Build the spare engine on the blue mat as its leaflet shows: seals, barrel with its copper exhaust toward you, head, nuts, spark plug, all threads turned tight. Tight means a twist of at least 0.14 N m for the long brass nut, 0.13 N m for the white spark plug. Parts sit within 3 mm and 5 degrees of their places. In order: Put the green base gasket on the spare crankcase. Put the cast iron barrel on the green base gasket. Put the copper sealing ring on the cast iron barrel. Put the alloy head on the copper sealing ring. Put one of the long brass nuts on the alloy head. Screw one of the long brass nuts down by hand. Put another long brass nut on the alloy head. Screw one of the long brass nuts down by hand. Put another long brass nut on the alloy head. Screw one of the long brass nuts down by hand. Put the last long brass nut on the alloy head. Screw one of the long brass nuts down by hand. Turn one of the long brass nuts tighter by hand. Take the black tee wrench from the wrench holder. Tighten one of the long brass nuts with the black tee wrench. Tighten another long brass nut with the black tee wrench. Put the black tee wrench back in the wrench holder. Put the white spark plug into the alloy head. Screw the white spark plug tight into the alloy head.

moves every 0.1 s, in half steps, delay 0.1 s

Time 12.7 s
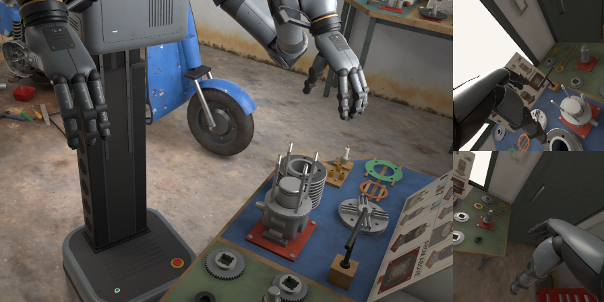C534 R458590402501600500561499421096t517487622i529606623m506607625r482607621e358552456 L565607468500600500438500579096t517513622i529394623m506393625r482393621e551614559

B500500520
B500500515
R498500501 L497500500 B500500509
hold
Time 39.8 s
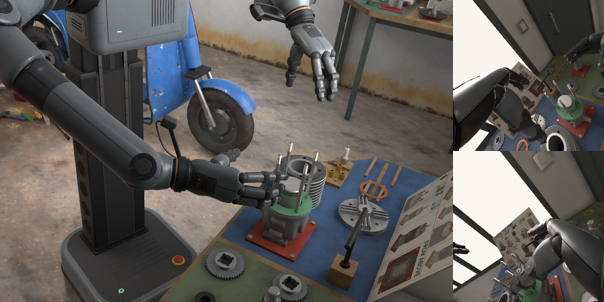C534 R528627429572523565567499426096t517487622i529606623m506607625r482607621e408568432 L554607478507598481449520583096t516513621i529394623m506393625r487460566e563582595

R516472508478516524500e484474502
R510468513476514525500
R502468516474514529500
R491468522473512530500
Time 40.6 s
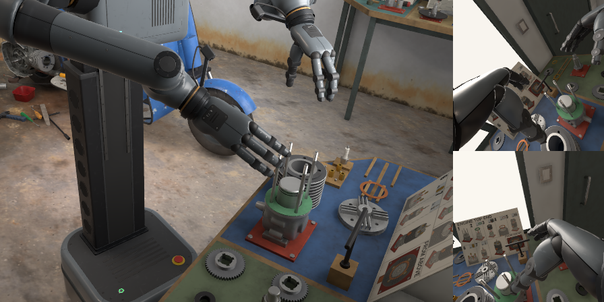C534 R525615436560573532552493415096t517487622i529606623m506607625r482607621e398556434 L554607478507598481449520583096t516513621i529394623m506393625r487460566e563582595

R439472528470504540500e480472510
R434474525472504539500e480474510
R430476523470502537500e480478510
R430478520474502535500e482484509
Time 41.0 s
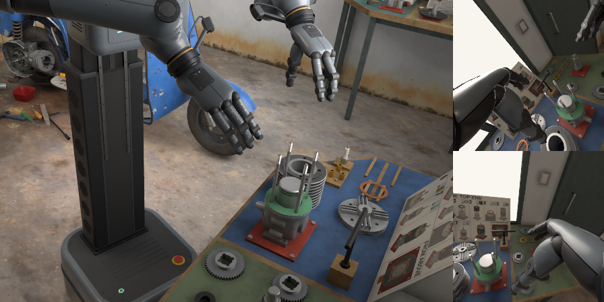C534 R510610441537592511552489415096t517487622i529606623m506607625r482607621e393550436 L554607478507598481449520584096t516513621i529394623m506393625r487460566e563582594

R433480518477502532500e486484508
R440482513482502529500e488486507
R450484510485502524500e489490506
R459488508487502520500
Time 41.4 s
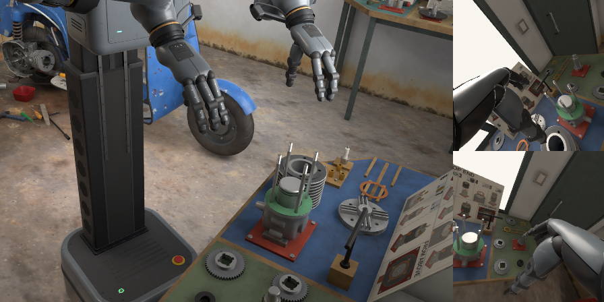C534 R495606444516599494553487416096t517487622i529606623m506607625r482607621e390547438 L554607478507598481449520584096t516513621i529394623m506393625r487460566e563582594

R471492504491500514500
R484496502496500508500
hold
R500500500
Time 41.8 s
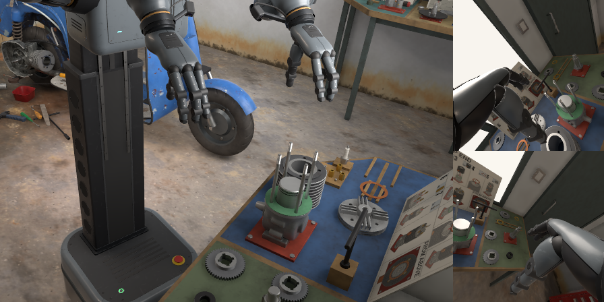C534 R489604445508599488553486417096t517487622i529606623m506607625r482607621e389546439 L554607478507598481449520583096t516513621i529394623m506393625r487460566e563582594

hold
hold
hold
hold
Le499510498
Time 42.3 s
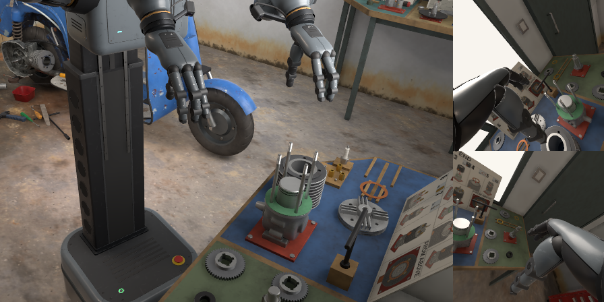C534 R489604445508599489553486417096t517487622i529606623m506607625r482607621e389546439 L554607478507598481449520583096t516513621i529394623m506393625r487460566e563582594

Le496532495
Le492556489
Le487570482
Le483572478
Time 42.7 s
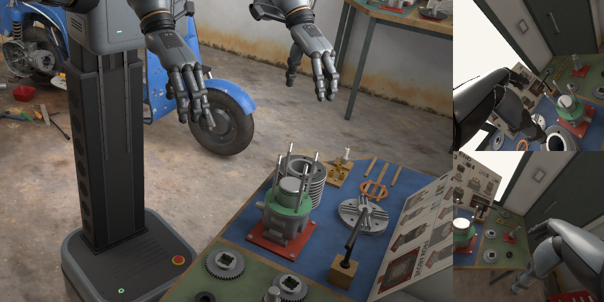C534 R489604445508599489553486417096t517487622i529606623m506607625r482607621e389546439 L554607478507598481449520583096t516513621i529394623m506393625r487460566e561592592

L499498498e480574477
L499498498e482556479
L500500500e492522489
Le499506498
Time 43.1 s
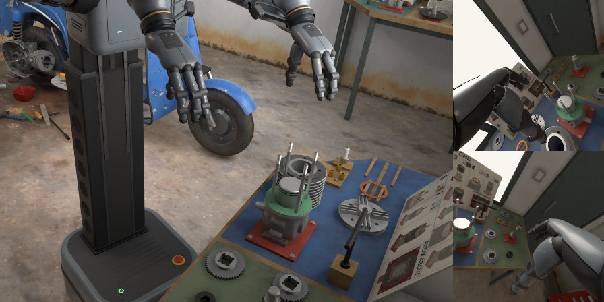C534 R489604444508599489553486417096t517487622i529606623m506607625r482607621e389546439 L554607478507598481449520584096t516513621i529394623m506393625r487460566e558603588

hold
hold
hold
hold
L501510504499506498500t500499501i500502501m500502500
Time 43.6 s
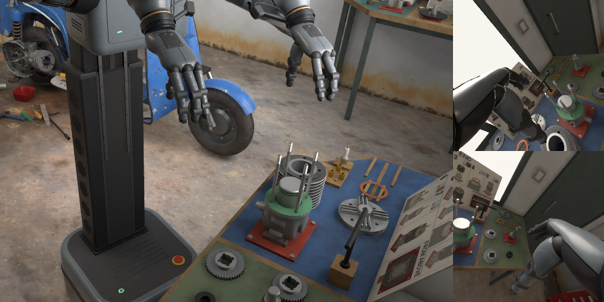C534 R489604445508599489553486417096t517487622i529606623m506607625r482607621e389546439 L554607478507598481449520583096t516513621i529394623m506393625r487460566e558604588

L506522511496512498500t500495502i499505501m500505500
L511544522493520498500m500505500
L518564531492530499500t500492501i500501500m500502500
L523582538490538497500t500493501i500502499m500505500
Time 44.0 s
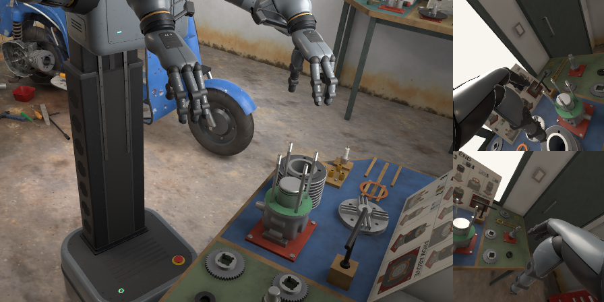C534 R489604444508599489553486417096t517487622i529606623m506607625r482607621e389546439 L556614481506597478459523588092t517509623i528402626m506398625r487460566e553606601

L525594544490544497500t500492500i500503499m500508500
L525598544490546497500t500496500i499508499m500511500
L527598542489546498500t500495500i499509499m500506500
L524590539489542498500t500496500i499508500m500505500
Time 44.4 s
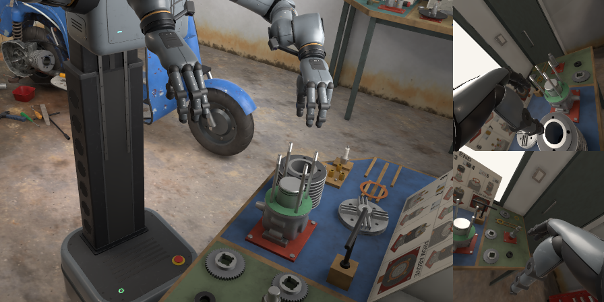C534 R489604445508599489553486417096t517487622i529606623m506607625r482607621e389546439 L561634490500595470492530595076t517500624i528408625m506407625r487460566e548600618

L525582536490536497500t500493500m500505500
L522566529493530498500t500496500i500505500m500505500
L514550522493524498500t500496500m500505500
L506532515496518498500t500496500i500503500m500505500
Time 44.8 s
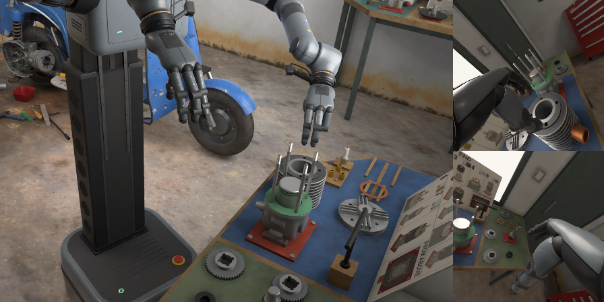C534 R489604445508599489553486417096t517487622i529606623m506607625r482607621e389546439 L566651497493593464516536592063t517494624i527416625m506413625r487460566e548598619

L503520510497512500500m500505500
L502508503t500496500i500501500m500503500
Lt500498500i500502500
Lt500494500i500504500m500503500r500500497
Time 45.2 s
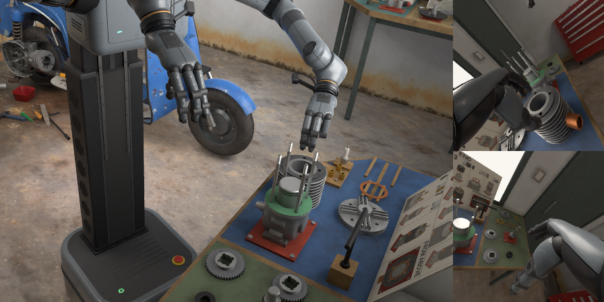C534 R489604445508599489553486417096t517487622i529606623m506607625r482607621e389546439 L567655499491592463523538590056t517490624i527418625m506418625r487460566e547601618

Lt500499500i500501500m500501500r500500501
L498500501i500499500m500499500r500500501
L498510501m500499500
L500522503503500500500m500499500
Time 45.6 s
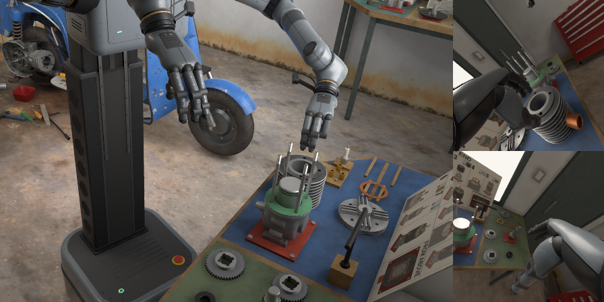C534 R489604445508599489553486417096t517487622i529606623m506607625r482607621e389546439 L567655499491592463523538590053t517488624i527419625m506418625r487460567e546601618

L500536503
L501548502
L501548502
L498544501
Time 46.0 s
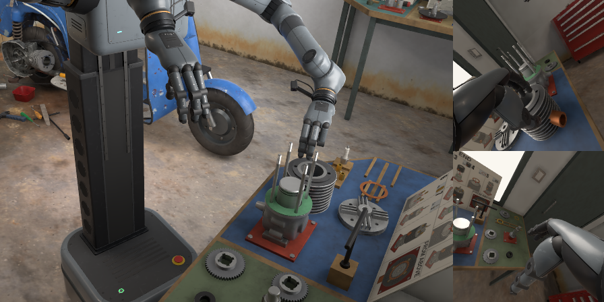C534 R489604445508599489553486417096t517487622i529606623m506607625r482607621e389546439 L567664500491593464523537590054t517488624i527419625m506418625r487460567e545606616

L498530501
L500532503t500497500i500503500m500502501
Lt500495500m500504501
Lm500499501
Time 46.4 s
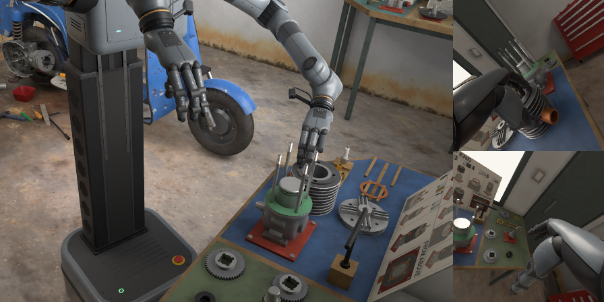C534 R489604445508599488553486417096t517487622i529606623m506607625r482607621e389546439 L567666500492592461522540589054t517487624i527417625m506416623r487460567e544609616

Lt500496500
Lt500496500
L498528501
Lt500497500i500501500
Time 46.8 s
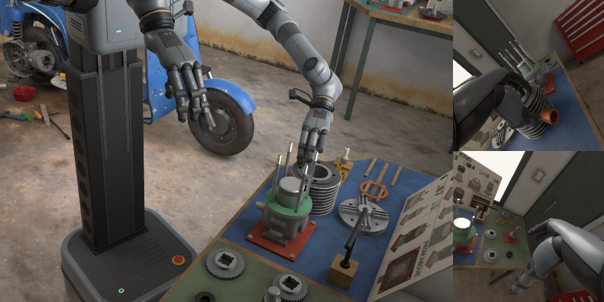C534 R489604445508599488553486417096t517487622i529606623m506607625r482607621e389546439 L567666500491591460522541589049t517481624i527416625m506415623r487460567e543609616

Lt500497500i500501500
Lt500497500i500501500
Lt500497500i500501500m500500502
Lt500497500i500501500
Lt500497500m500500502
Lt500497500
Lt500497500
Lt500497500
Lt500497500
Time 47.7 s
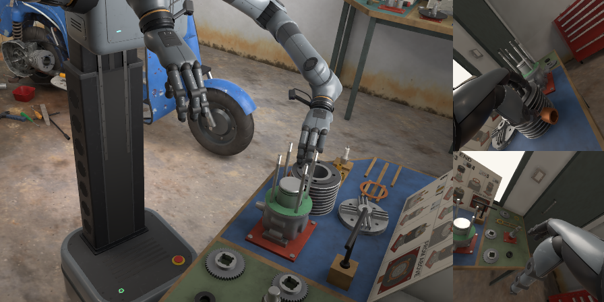C534 R489604445508599488553486417096t517487622i529606623m506607625r482607621e389546439 L567666500491591460522540589042t517473624i527415624m506414623r487460567e543609616

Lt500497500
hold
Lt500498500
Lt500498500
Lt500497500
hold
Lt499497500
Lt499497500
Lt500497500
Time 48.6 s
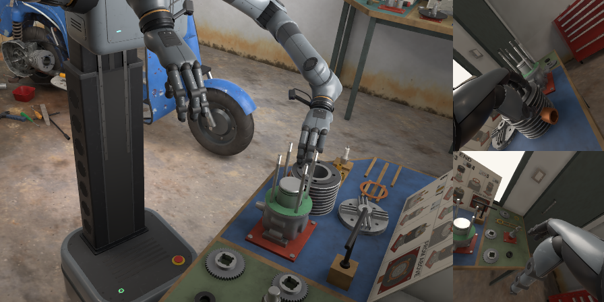C534 R489604445508599488553486417096t517487622i529606623m506607625r482607621e389546439 L567666500491591460522540589036t517467624i527415624m506414623r487460567e543609616

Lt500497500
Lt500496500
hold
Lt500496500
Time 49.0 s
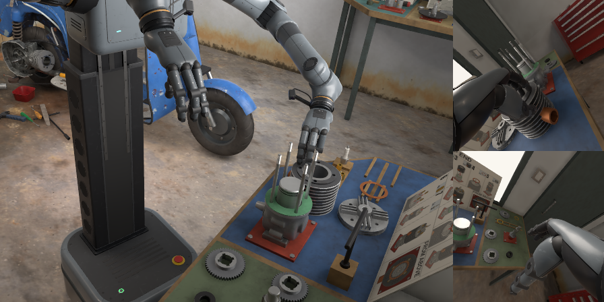C534 R489604445508599488553486417096t517487622i529606623m506607625r482607621e389546439 L567666500491591460522540589032t517463624i527415624m506414623r487460567e543609616

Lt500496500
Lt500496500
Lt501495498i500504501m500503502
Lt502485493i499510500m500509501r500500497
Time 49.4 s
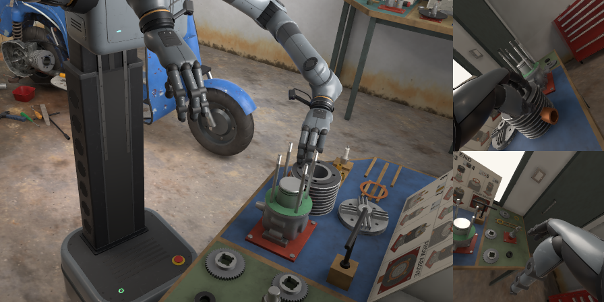C534 R489604445508599488553486417096t517487622i529606623m506607625r482607621e389546439 L567666500491591460522540589028t517460624i527415624m506414623r487460567e543609616

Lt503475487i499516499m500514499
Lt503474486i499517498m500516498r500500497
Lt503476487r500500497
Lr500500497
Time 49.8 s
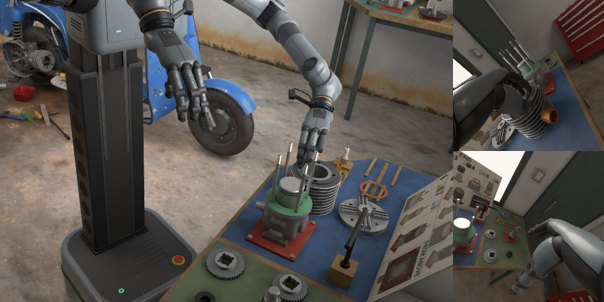C534 R489604445508599488553486417096t517487622i529606623m506607625r482607621e389546439 L567666500491591460522541589023t519455622i527416625m506415623r487460563e543609616

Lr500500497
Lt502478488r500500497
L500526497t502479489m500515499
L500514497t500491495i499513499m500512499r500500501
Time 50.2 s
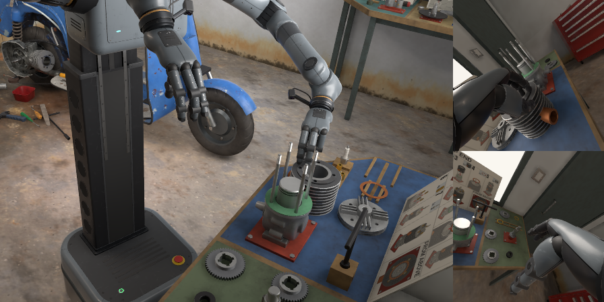C534 R489604445508599488553486417096t517487622i529606623m506607625r482607621e389546439 L567666500491591461522540589022t519454621i527417624m506415623r487460559e543609616

L500500497t498515502i500506500m500507501r500500505
L502486496t498530503i500499500m500501501r500501506
L502476496t498531503m500498501r500500506e516470501
L502466499t499523501m500497501e516470501
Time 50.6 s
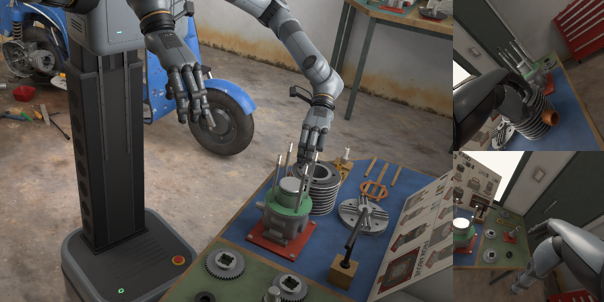C534 R489604444507599489553486416096t517487622i529606623m506607625r482607621e389546439 L567663499491593464522538590042t518478624i527419624m506419624r487460565e545605616

R498500504 L500464503
R500500503 L500464503
L500468500t500501500
L500482497
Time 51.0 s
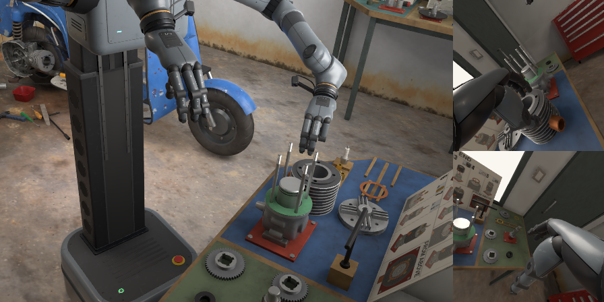C534 R489604445508599489553486417096t517487622i529606623m506607625r482607621e389546439 L567655500491593464523537590054t517489624i527418624m506418625r487460567e547601618

hold
R497502500 L499500498
hold
hold
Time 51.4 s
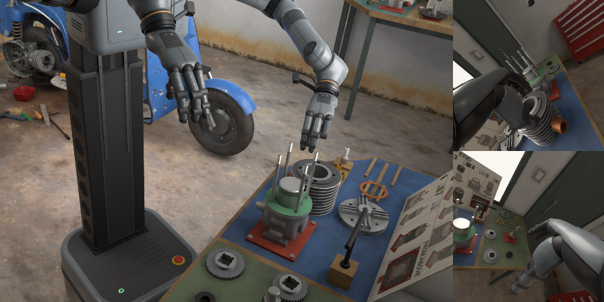C534 R489604445508599489553486417096t517487622i529606623m506607625r482607621e389546439 L567655499491593464523537590054t517489624i527418624m506418625r487460567e547600618

R500500500 L508506497
L517512492
L529522488
L538528487
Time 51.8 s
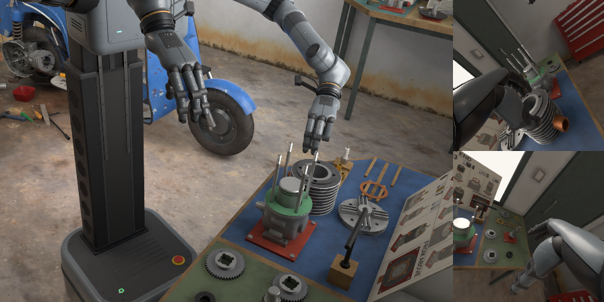C534 R489604445508599489553486417096t517487622i529606623m506607625r482607621e389546439 L571658498491593464523537590054t517489624i527418624m506418625r487460567e547603615

L530532487
L518536491
L508538497
L503538500
